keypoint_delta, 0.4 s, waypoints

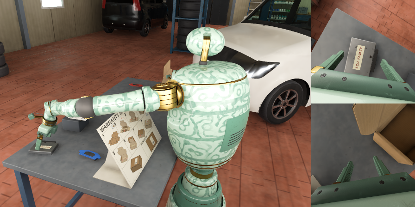R 98 643 1433, -28 91 32, 75 -1 66, 60. L -554 723 1030, -37 93 2, 6 1 100, 110. Base. Camera 1571, 2 43 90, 100 -4 0

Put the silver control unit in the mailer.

R500500500497500497504500503 L501534499499501500499501500 B500500500
